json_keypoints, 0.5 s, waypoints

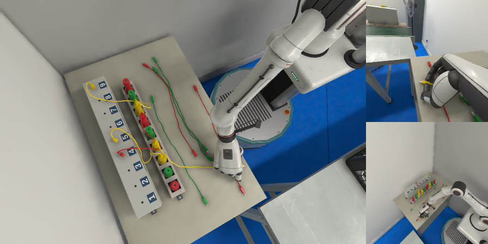R 531 326 -2, -36 27 -89, 56 83 2, 0, tips 25 52 153, 27 80 156, 9 62 97, -14 57 86, -30 57 78. Base. Camera 849 273 891, -20 -25 -95, -89 45 7
{"arm": {"points": [574.0, 293.7, 104.8, 525.1, 317.6, -2.6, 536.4, 334.2, -2.2], "thumb": [24.8, 52.2, 153.5], "index": [26.8, 79.6, 156.3], "middle": [9.4, 61.6, 96.5], "ring": [-13.9, 57.3, 86.3], "little": [-29.8, 57.0, 77.5]}, "base": [0.0, 0.0, 0.000]}

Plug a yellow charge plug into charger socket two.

{"arm": {"points": [571.6, 294.7, 106.1, 524.6, 318.6, -2.1, 536.0, 335.0, -1.6], "thumb": [27.0, 69.2, 145.5], "index": [28.9, 62.6, 146.4], "middle": [9.4, 62.8, 90.1], "ring": [-14.8, 59.1, 79.7], "little": [-30.4, 58.7, 72.7]}}
